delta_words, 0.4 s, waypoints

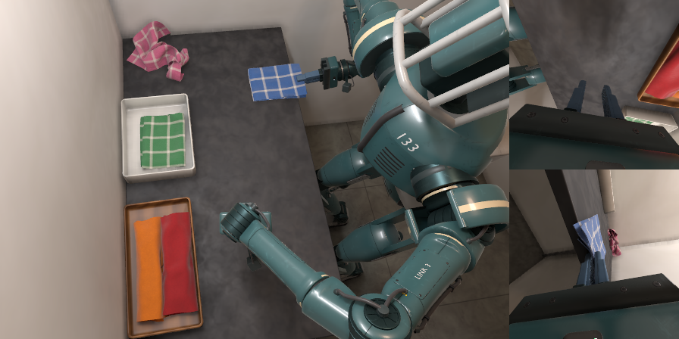R 214 1049 812, -97 21 -15, -21 -98 -2, 4. L 43 919 278, 12 95 28, -99 13 1, 31. Camera 1063, 5 91 42, 100 -6 0

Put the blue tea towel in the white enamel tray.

R left 3 up 8 tipaway 1 ccw 1 tipright 10 close 4 L right 0
